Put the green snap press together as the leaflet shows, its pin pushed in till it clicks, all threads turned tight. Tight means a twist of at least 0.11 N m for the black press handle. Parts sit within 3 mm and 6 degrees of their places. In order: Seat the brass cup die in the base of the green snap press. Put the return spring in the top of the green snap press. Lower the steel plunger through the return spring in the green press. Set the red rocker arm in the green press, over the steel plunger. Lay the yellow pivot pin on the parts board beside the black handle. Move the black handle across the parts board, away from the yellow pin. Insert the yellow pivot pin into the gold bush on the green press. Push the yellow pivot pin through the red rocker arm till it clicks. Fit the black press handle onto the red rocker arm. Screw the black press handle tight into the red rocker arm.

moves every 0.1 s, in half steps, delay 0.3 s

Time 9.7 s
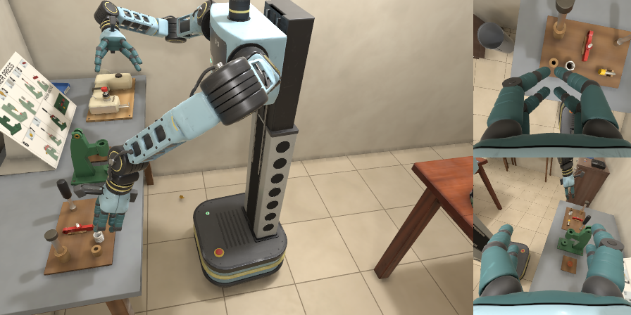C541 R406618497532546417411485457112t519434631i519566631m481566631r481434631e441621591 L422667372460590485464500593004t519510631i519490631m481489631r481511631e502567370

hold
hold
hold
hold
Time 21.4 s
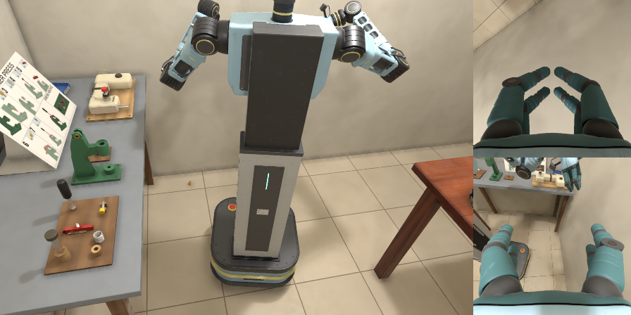C541 R577622593411546496488485598112t519434631i519566631m481566631r481434631e654626530 L486642613517582555404500529004t519511631i519490631m481489631r481511631e444648537

R499554497e500552500 L499554497e499552497
R501552498e499552502 L499552497e500552500
R501552498e499552502 L499552497e500552500
R501548498e499552504 L499548497e501550503
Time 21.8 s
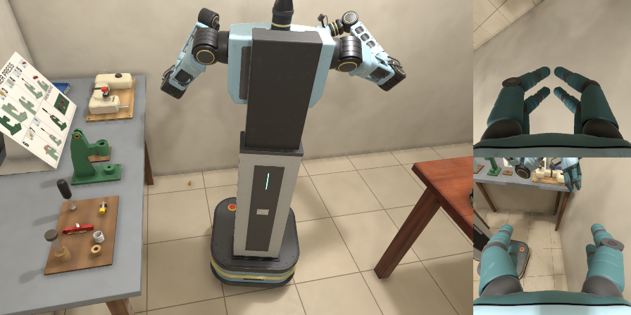C541 R577633593411546496488485598112t519434631i519566631m481566631r481434631e654635529 L486652613517582555404500529004t519511631i519490631m481489631r481511631e444657536

R499548497e499552502 L501548498e501550503
R499550497e499552502 L501550498e501550503
R499550497e499552502 L501550498e501552503
R499552497e499554502 L499552497e500552500
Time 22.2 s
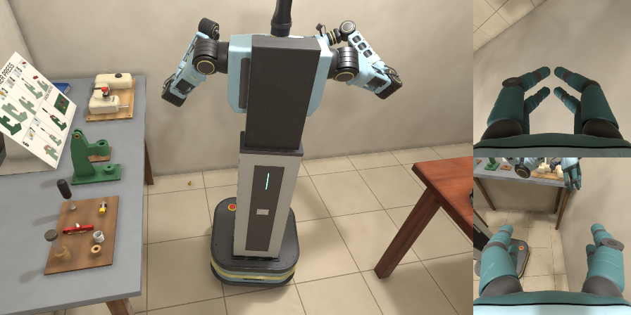C541 R577642593411546496488485598112t519434631i519566631m481566631r481434631e654644529 L485661613517582555404500529004t519511631i519490631m481489631r481511631e444666536

R499550497e499552502 L498550499e499552502
R499552497e499554502 L498552499e500552500
R501550498e499552502 L499550497e501552503
R501552498e499554502 L499552497e500552500
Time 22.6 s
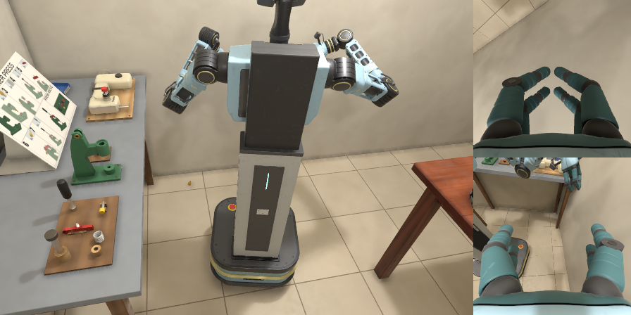C541 R577651592411546496488485598112t519434631i519566631m481566631r481434631e654653529 L486670613517582555404500529004t519511631i519490631m481489631r481511631e444675536

R501550498e499552502 L501552498e500552500
R499548497e499552502 L501550498e501550503
R499550497e499552502 L499550497e502552501
R499550497e499552502 L499550497e501552503
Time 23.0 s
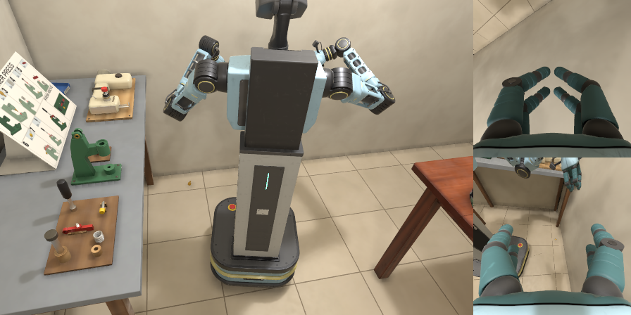C541 R577660592411546496488485598112t519434631i519566631m481566631r481434631e654663529 L485679613517582555404500529004t519511631i519490631m481489631r481511631e444685536

R498552499e499554502 L499552497e499552502
R500552500e499554504 L500552500e499552502
R501552498e497554501 L500552500e502552501
R501548498e499552502 L498548499e502550501
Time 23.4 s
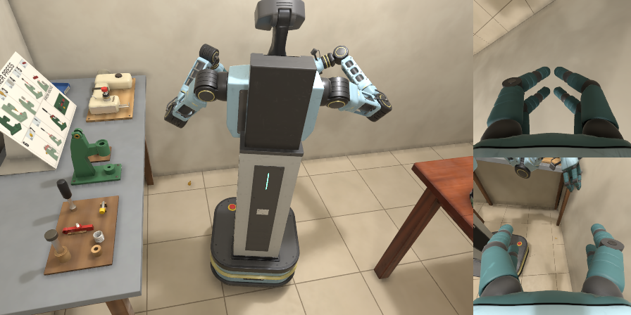C541 R577669592411546496488485598112t519434631i519566631m481566631r481434631e654672529 L485688613517582555404500529004t519511631i519490631m481489631r481511631e444694536

R499548497e499550502 L499548497e502550501
R499550497e499550502 L499550497e500550500
R499550497e499552502 L501550498e499550502
R499552497e499552502 L501552498e500552500
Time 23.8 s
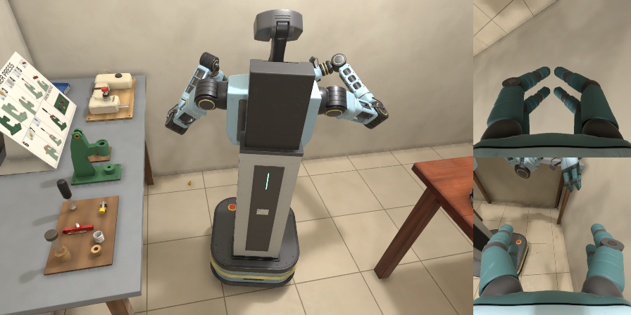C541 R577678593411546496488485598112t519434631i519566631m481566631r481434631e654681529 L485698613517582555404500529004t519511631i519490631m481489631r481511631e444703536

R501550498e499552502 L501550498e501552503
R501550498e499552502 L499550497e502552501
R501548498e499552502 L499548497e501550503
R498548499e499552504 L499548497e501550503
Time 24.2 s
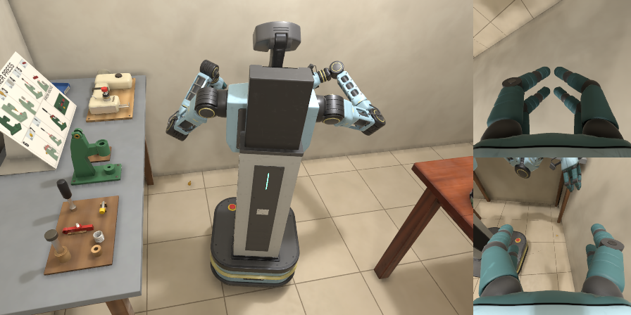C541 R577687592411546496488485598112t519434631i519566631m481566631r481434631e654690529 L486706613517582555404500529004t519511631i519490631m481489631r481511631e444712536

R498544499e499550504 L500544500e500548506
R498536499e498546506 L500536500e501544509
R501526498e499534504 L500526500e502534507
R501516498e499522502 L499516497e500522504
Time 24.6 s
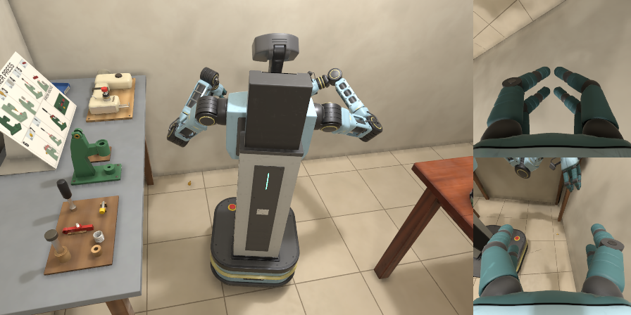C541 R577696592411546496488485598112t519434631i519566631m481566631r481434631e654699529 L485715613517582555404500529004t519511631i519490631m481489631r481511631e444721536

hold
hold
hold
hold
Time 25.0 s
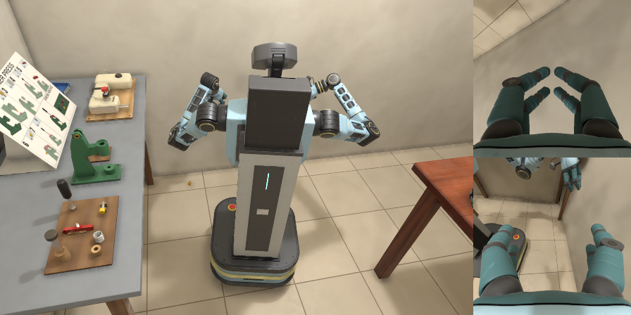C541 R577701593411546496488485598112t519434631i519566631m481566631r481434631e654705530 L486721613517582555404500529004t519511631i519490631m481489631r481511631e444727537

R499502497 L500504500
R499508497e500508500 L500508500e500508500
R499516497e499518502 L500516500e502516501
R499526497e499528502 L501524498e502526501
R500534500e499536502 L501534498e500534500
R500542500e499544502 L499542497e500544500
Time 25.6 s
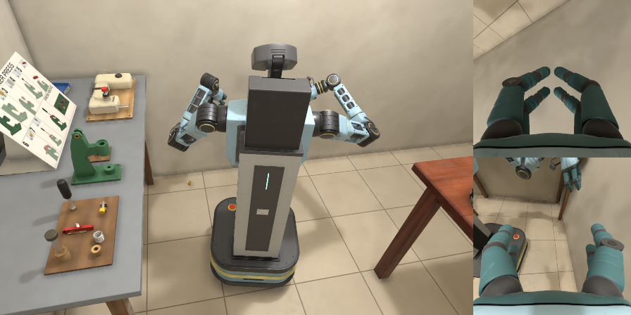C541 R577702592411546496488485598112t519434631i519566631m481566631r481434631e654706530 L485721613517582555404500529004t519511631i519490631m481489631r481511631e444728537

R501550498e499550502 L498550499e500550500
R499556497e498554499 L498558499e500554496
R499562497e499556497 L501562498e498554493
R499558497e498554499 L501558498e500554496
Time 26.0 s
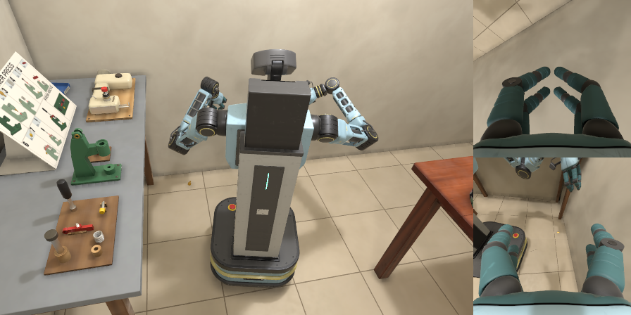C541 R577708593411546496488485598112t519434631i519566631m481566631r481434631e654712530 L486727613517582555404500529004t519511631i519490631m481489631r481511631e444734537

R501556498e500554500 L501556498e501554498
R500552500e499552502 L499552497e502554501
R500552500e499552502 L499552497e500552500
R498550499e499552502 L498550499e500552500
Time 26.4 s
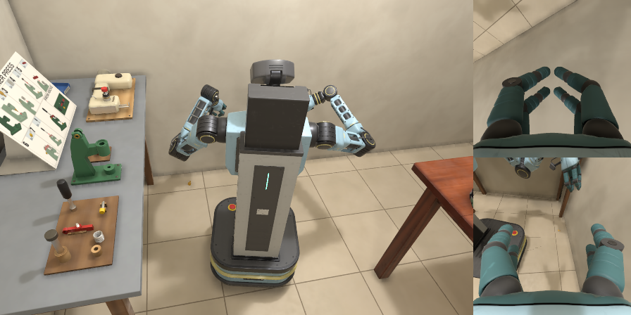C541 R577718592411546496488485598112t519434631i519566631m481566631r481434631e654721529 L486738613517582555404500529004t519511631i519490631m481489631r481511631e444743536

R499552497e500552500 L500552500e500552500
R499550497e499552502 L500550500e501552503
R501552498e500554500 L501552498e500552500
R501550498e499554502 L499550497e500552500
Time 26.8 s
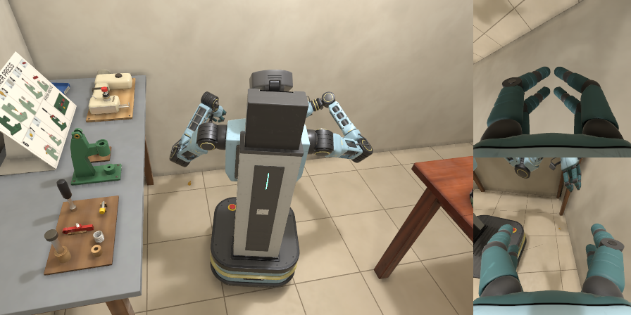C541 R577728593411546496488485598112t519434631i519566631m481566631r481434631e654730529 L485747613517582555404500529004t519511631i519490631m481489631r481511631e444752536

R501552498e499554502 L499552497e500552500
R500550500e499554502 L500550500e499552502
R500552500e499554502 L500554500e500552500
R498552499e499552502 L500552500e500552500
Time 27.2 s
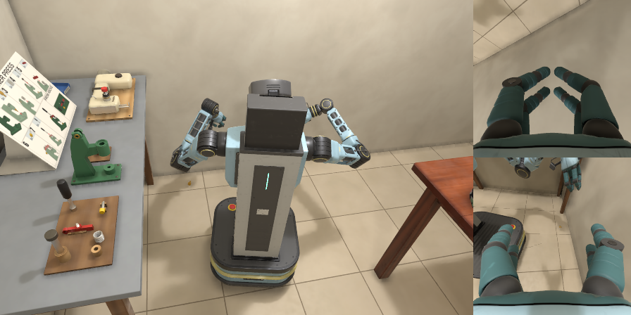C541 R577737592411546496488485598112t519434631i519566631m481566631r481434631e654739529 L486756613517582555404500529004t519511631i519490631m481489631r481511631e444762536

R499550497e500552500 L499550497e502552501
R499550497e500552500 L499550497e500552500
R501550498e499552502 L501548498e501552503
R500552500e499554502 L500552500e500552500
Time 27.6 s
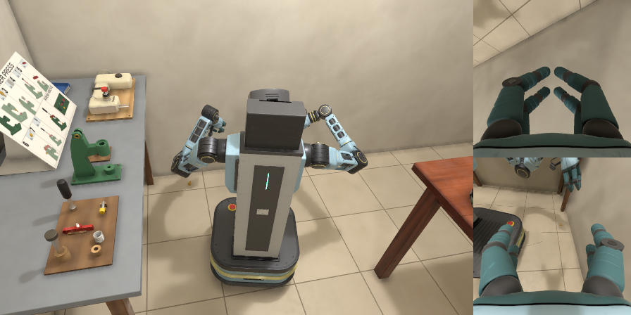C541 R577746593411546496488485598112t519434631i519566631m481566631r481434631e654749529 L486766613517582555404500529004t519511631i519490631m481489631r481511631e444771536

R500552500e499552502 L500552500e500552500
R500550500e499552502 L500550500e500552500
R501548498e500552500 L499550497e500552500
R501552498e500552500 L499552497e500552500
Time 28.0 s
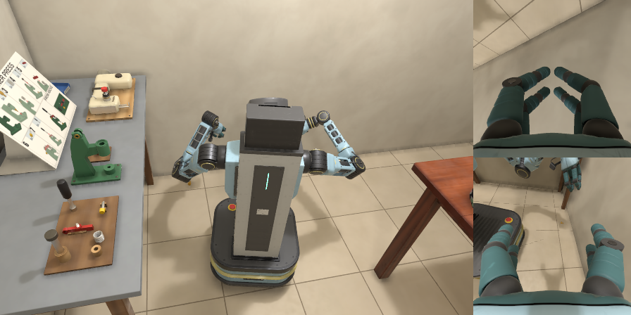C541 R577755592411546496488485598112t519434631i519566631m481566631r481434631e654758529 L486774613517582555404500529004t519511631i519490631m481489631r481511631e444780536

R499552497e500554500 L500552500e500552500
R498552499e499552502 L500552500e500552500
R498550499e499552502 L500550500e502552501
R500548500e499552502 L501548498e502552501
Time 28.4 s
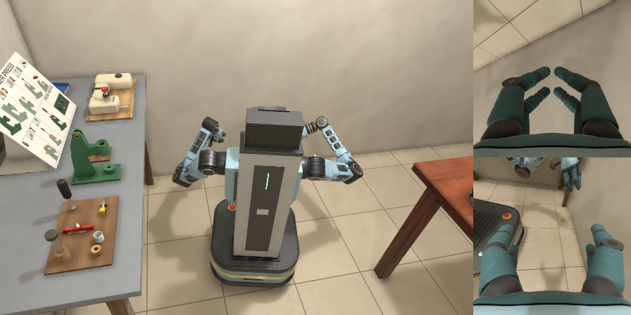C541 R577764592411546496488485598112t519434631i519566631m481566631r481434631e654767529 L485784613517582555404500529004t519511631i519490631m481489631r481511631e444789536

R501550498e500552500 L501550498e500550500
R501550498e500552500 L500550500e500550500
R501548498e500550500 L498550499e500550500
R500544500e499550502 L498544499e500548504
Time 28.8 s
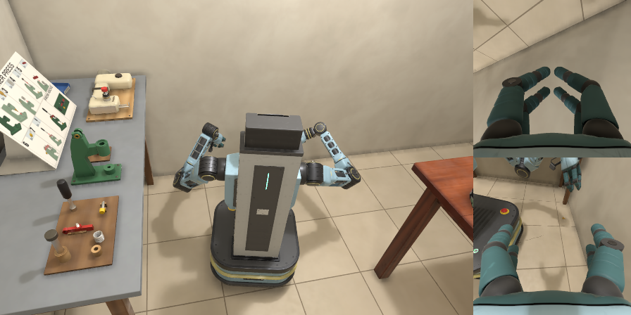C541 R577773592411546496488485598112t519434631i519566631m481566631r481434631e654776529 L486793613517582555404500529004t519511631i519490631m481489631r481511631e444798536

R498536499e500548506 L501536498e501546509
R498528499e500538504 L500526500e501536509
R499518497e499524502 L500518500e502524505
hold
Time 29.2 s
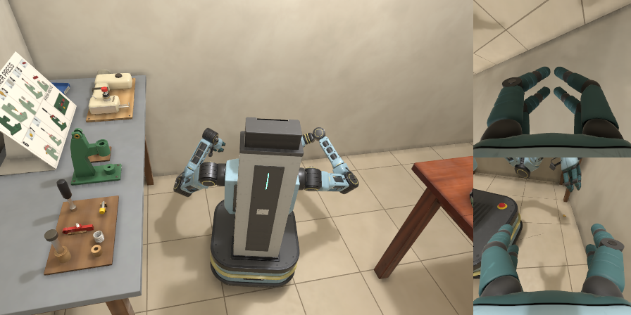C541 R577782592411546496488485598112t519434631i519566631m481566631r481434631e654785529 L485801613517582555404500529004t519511631i519490631m481489631r481511631e444807536

R501504498
hold
hold
hold
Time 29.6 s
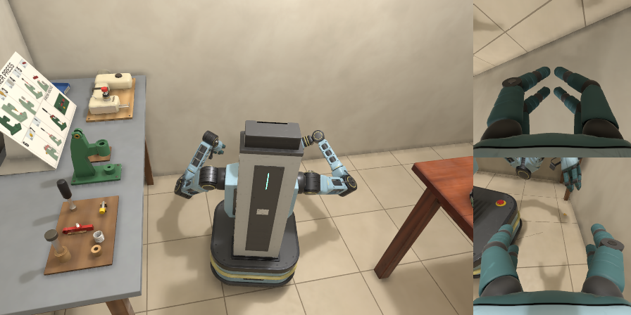C541 R577786592411546496488485598112t519434631i519566631m481566631r481434631e654790530 L485805613517582555404500529004t519511631i519490631m481489631r481511631e444812538

L483520500t500512500i500488500m500488500r500512500e473490481
L466542500497498501500t500514500i500486500m500487500r500514500e444478462
L442566500495498502500t500511500e433474441
L428582499493496502500r500506500e445482430
L417592499493496502500i500498500
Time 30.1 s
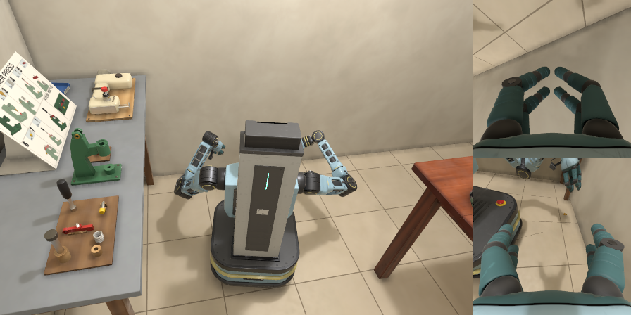C541 R577786592411546496488485598112t519434631i519566631m481566631r481434631e654790530 L485806613517582555404500529009t519513631i519487631m481487631r481513631e443812537

L413596497493496502500
L412596497492496504500
L412596497492496504500
L410596496492494504500
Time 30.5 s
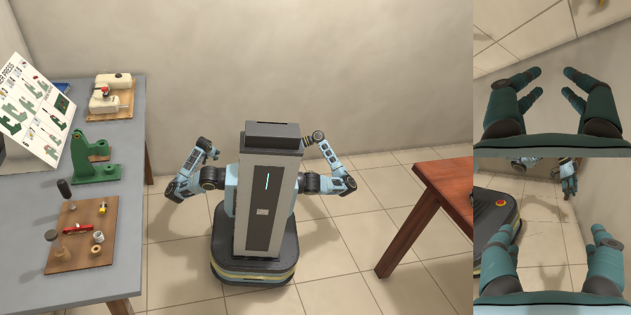C541 R577786592411546496488485598112t519434631i519566631m481566631r481434631e654790530 L473819613515584552404500527031t519524631i519476631m481477631r481524631e433808525

L410594496492494504500
L410594496492494504500
L413596497492496504500
L418596501492496504500
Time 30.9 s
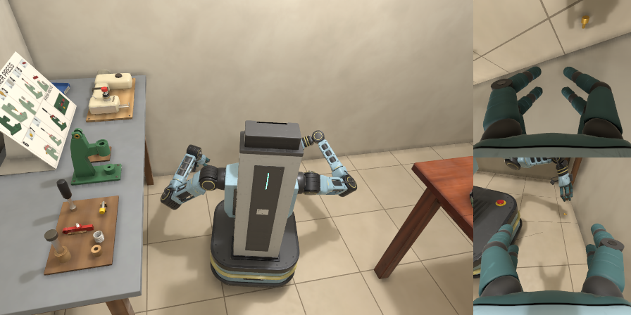C541 R577786592411546496488485598112t519434631i519566631m481566631r481434631e654790530 L458837613513587548403501525031t519524631i519476631m481476631r481524631e430808516

L430594506492496504500
L451582511495496502500
L474564514495496502500
L489538511
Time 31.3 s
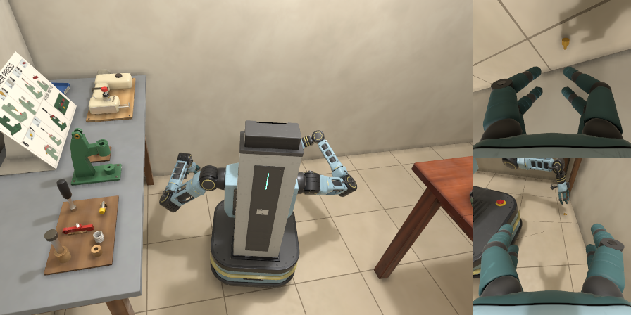C541 R577786592411546496488485598112t519434631i519566631m481566631r481434631e654790530 L442854613511589544403500523031t519524631i519476631m481476631r481524631e430808513

hold
hold
hold
hold
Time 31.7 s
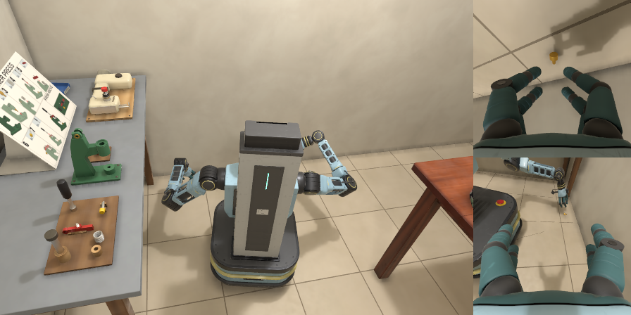C541 R577786592411546496488485598112t519434631i519566631m481566631r481434631e654790530 L436866615509591541402500521031t519524631i519476631m481476631r481524631e432810516

hold
hold
L501498503
hold
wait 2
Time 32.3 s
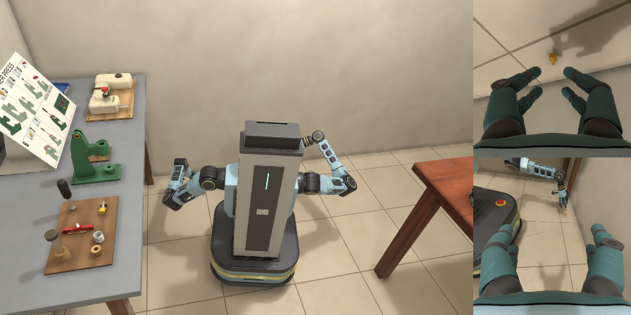C541 R577786592411546496488485598112t519434631i519566631m481566631r481434631e654790530 L436867615508591541402500521031t519524631i519476631m481476631r481524631e432810516

L500508500511500498500
L501520498521498495500
L500534500533496493500
L499542502537496493500
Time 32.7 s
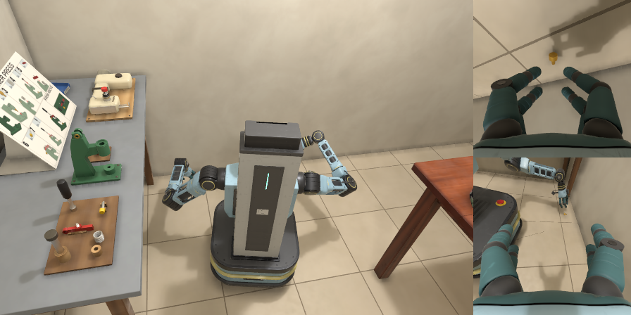C541 R577786592411546496488485598112t519434631i519566631m481566631r481434631e654790530 L436866615509591541402500521031t519524631i519476631m481476631r481524631e432810517

L499546502539496493500
L499548504538494495500
L499546508534494496500
L500538513527496495500
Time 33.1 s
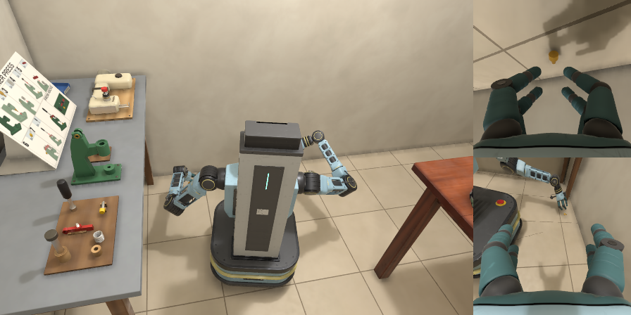C541 R577786592411546496488485598112t519434631i519566631m481566631r481434631e654790530 L436872616512581557402501519031t519524631i519476631m481476631r481524631e435813511

L500524511518498498500
hold
hold
L500500500
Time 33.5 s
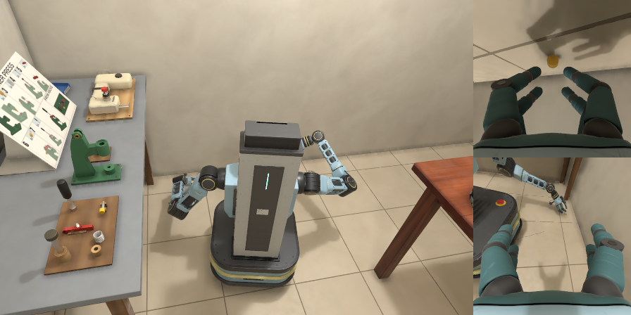C541 R577786592411546496488485598112t519434631i519566631m481566631r481434631e654790530 L436880618512569572401500517031t519524631i519476631m481476631r481524631e439817507

hold
L500502500
L501508509
L503518516
L502522522
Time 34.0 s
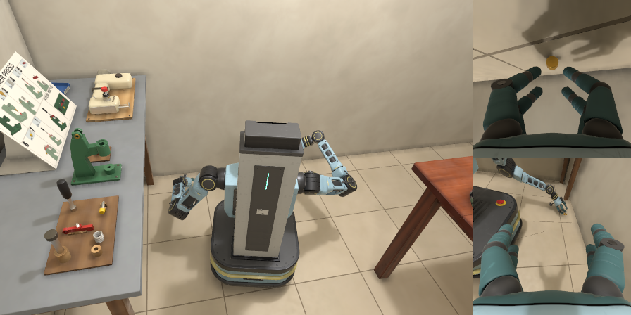C541 R577786592411546496488485598112t519434631i519566631m481566631r481434631e654790530 L436881618512567573401500516031t519524631i519476631m481476631r481524631e440817507

L503522520
L501516520
L503512516t500494500i500506500m500505500r500494500
L502508511t500488500i500512500m500512500r500487500
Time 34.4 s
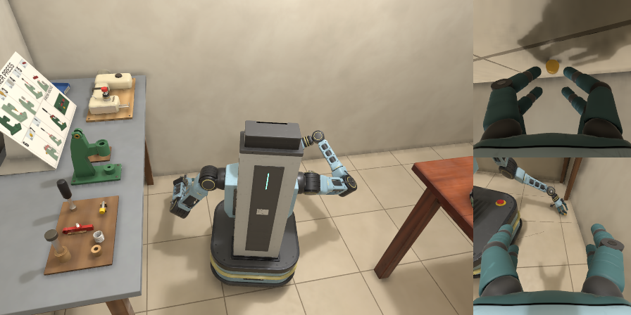C541 R577786592411546496488485598112t519434631i519566631m481566631r481434631e654790530 L436884621512567573401500516031t519524631i519476631m481476631r481524631e441818510

Lt500488500i500512500
L499502502t500497499i500504499m500504499r500495498
Lt500492496i500515494m500511495r500488494
Lt500485492i500527486m500521488r500479488
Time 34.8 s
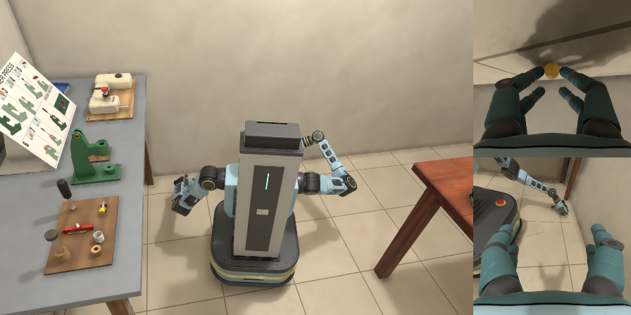C541 R577786592411546496488485598112t519434631i519566631m481566631r481434631e654790530 L437886624512567573401500516018t519517631i519482631m481483631r481517631e443819514

Lt500481491i500531483m500524486r500476486
Lm500518489r500483489
L500496500t500480491i500532483m500519489r500481489
L500474500
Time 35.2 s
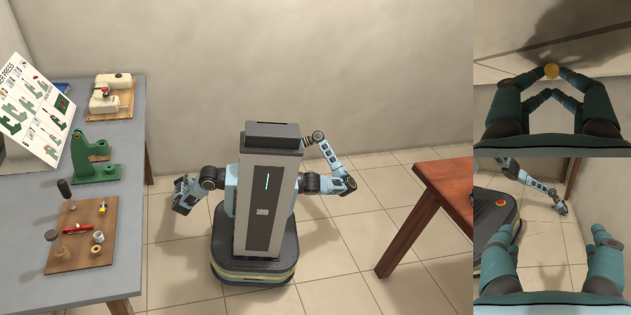C541 R577786592411546496488485598112t519434631i519566631m481566631r481434631e654790530 L437886624512567573401500516015t519515630i519484631m481494627r481505627e443819515

L500446500500502500500
L501420503496514500500
L504408501489530502500
L507404503483546506500
L512404502480558507500
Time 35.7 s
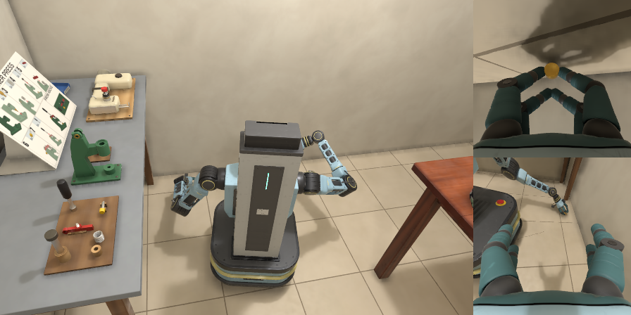C541 R577786592411546496488485598112t519434631i519566631m481566631r481434631e654790530 L437882624512567573401500517014t518515630i519484631m481494627r481504627e442818513

L516404504479564509500
L518406503479566511500
L521406501480566514500
L524408498481564516500
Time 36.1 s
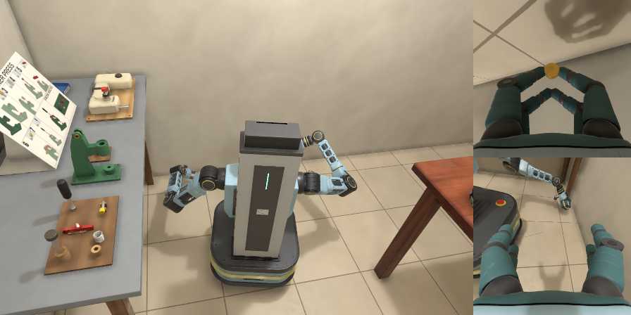C541 R577786592411546496488485598112t519434631i519566631m481566631r481434631e654790530 L438867624525574563408499538014t518515630i519484631m481494627r481504627e432810515

L527408497483564517500
L529410496485564518500
L532412495486566520500
L534412496488566521500
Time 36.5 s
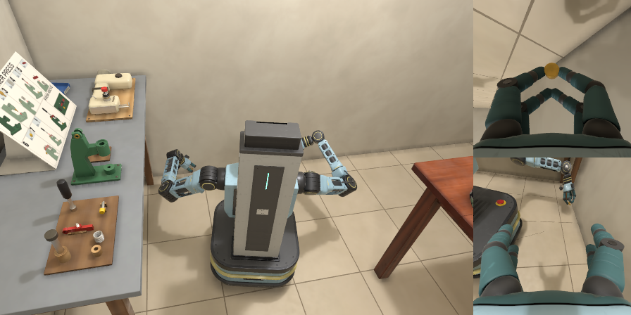C541 R577786592411546496488485598112t519434631i519566631m481566631r481434631e654790530 L442852624539583540429499571014t518515630i519484631m481494627r481504627e427801526

L536412494490566522500
L539412493493564523500
L542416490495564524500
L545418489497564525500
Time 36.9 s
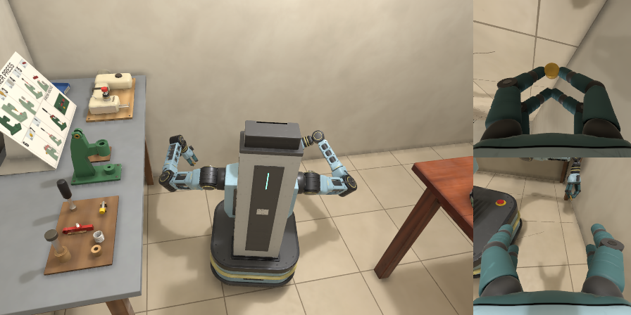C541 R577786592411546496488485598112t519434631i519566631m481566631r481434631e654790530 L448837623539590517461499592014t518515630i519484631m481494627r481504627e427794537

L549420489500564523500e514458548
L549422489502564524500e508448541
L554426488506564524500e506444536
L554430486507564522500e505442532
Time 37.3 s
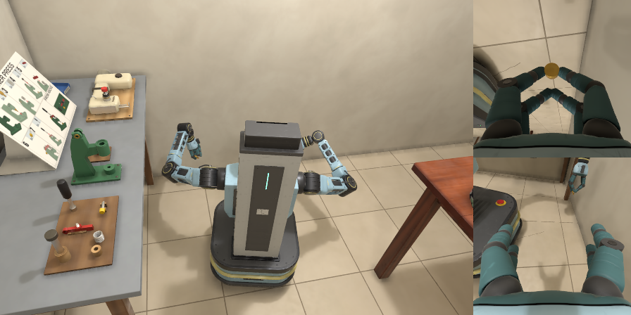C541 R577786592411546496488485598112t519434631i519566631m481566631r481434631e654790530 L455823621529596501499499600014t518515630i519484631m481494627r481504627e430788547

L559434486509564522500e507444528
L564440483511564521500e509448527
L568448485514562520500e509450522
L572456484515562516500e509448521
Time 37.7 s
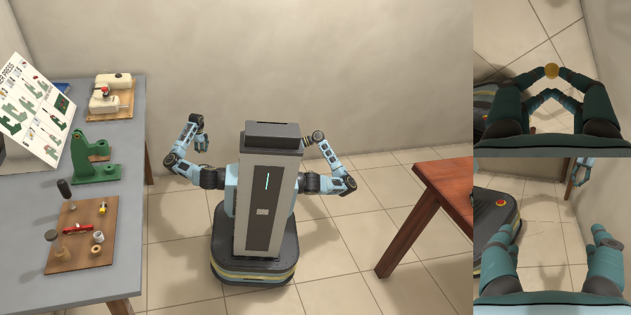C541 R577786592411546496488485598112t519434631i519566631m481566631r481434631e654790530 L463810619513599495537499593014t518515630i519484631m481494627r481504627e431779553

L575466483516562515500e512454519
L578476485518564513500e513456518
L580490485519564511500
L578502485522564510500t500481492i500532482
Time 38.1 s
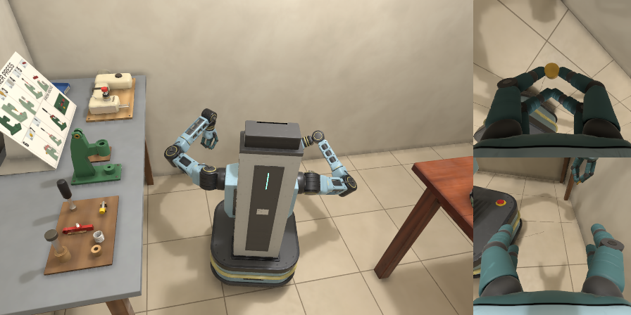C541 R577786592411546496488485598112t519434631i519566631m481566631r481434631e654790530 L475800616499600501569500572014t518515630i519484631m481494627r481504627e432770558

L578514485522562508500
L577522488523562507500
L574530489522562504500
L572532491523564500500
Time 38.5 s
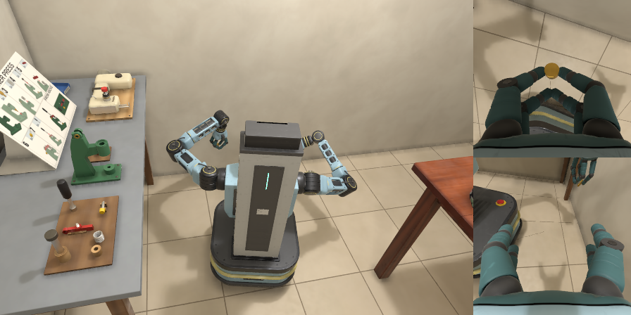C541 R577786592411546496488485598112t519434631i519566631m481566631r481434631e654790530 L489798614494599514592500540014t518515630i519484631m481494627r481504627e434765560

L572528491524564498500
L569516494525562496500
L555484495524562494500
L535454498522560491500
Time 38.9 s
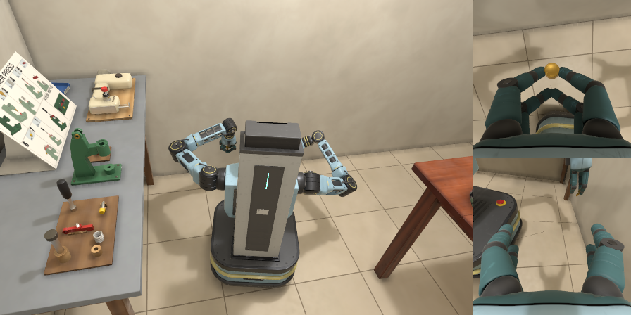C541 R577786592411546496488485598112t519434631i519566631m481566631r481434631e654790530 L502803612499596529600501503015t518515630i519484631m481494627r481504627e437767562

L515436501521554491500
L504438501516544491500
L499458502510528495500
L497478501505514498500
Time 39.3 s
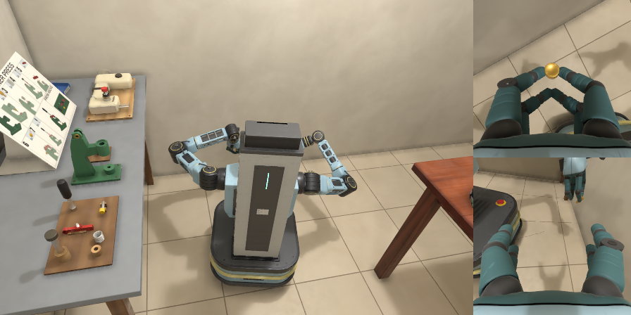C541 R577786592411546496488485598112t519434631i519566631m481566631r481434631e654790530 L513801612514590540594500465015t518515630i519484631m481494627r481504627e436768561

hold
hold
hold
hold
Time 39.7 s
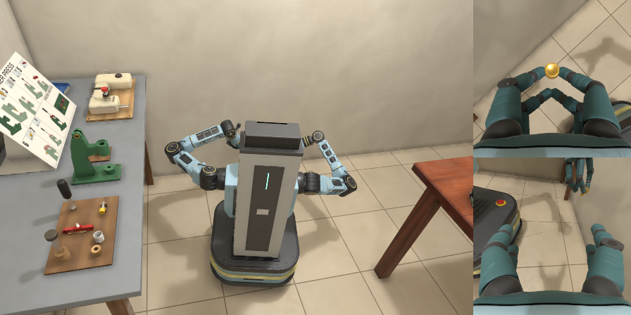C541 R577786592411546496488485598112t519434631i519566631m481566631r481434631e654790530 L513793612526587543585501447015t518515630i519484631m481494627r481504627e432766558

hold
hold
L499500497
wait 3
R500498500 L500496500
R500492500e500492500 L500492500e502500501
R500484500e500484500 L500484500e502492501
R498474499e500474500 L501476498e502480501
